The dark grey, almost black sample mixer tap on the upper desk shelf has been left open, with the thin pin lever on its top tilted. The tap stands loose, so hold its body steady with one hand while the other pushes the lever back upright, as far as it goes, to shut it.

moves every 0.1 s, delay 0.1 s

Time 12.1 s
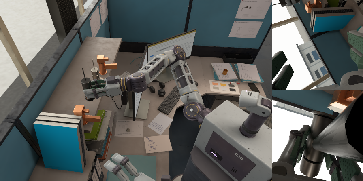C545 R442659415401514498502500400041e557671496 L485645309431540560529592472112e618658259

R489528541500515500500e503493497
R492538532501513500500e500493496
R495544522501510500500
R499546512500508500500
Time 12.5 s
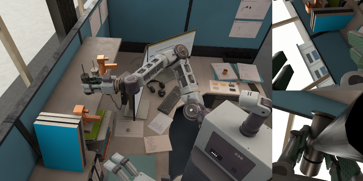C545 R435671433403514520479500402041e560668495 L485645309431540560529592472112e619658259

R501541505500505500500
R502533502500503500500
R503522500500502500500
R504515500 L504498500
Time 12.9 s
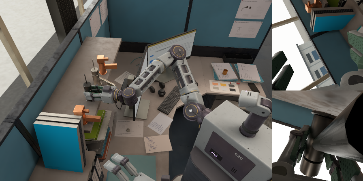C545 R434688436405514528472500404041e557669495 L485645309431540560529592472112e619658259

R504508500
R503501500
hold
hold
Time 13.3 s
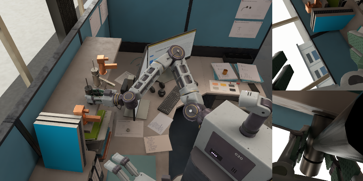C545 R434694436405514529471500404041e555670494 L485645309431540560529592472112e619658259

hold
R502499500500500500540
R502499500500500500540
R502499499500500500540
R502499499500500500532
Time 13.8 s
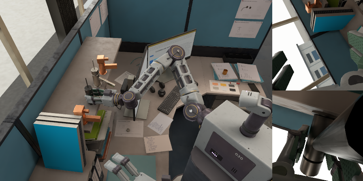C545 R434694436405514529470500404053e555670494 L485645309431540560529592472112e619658259

hold
R502499500
R507498499
R515496496
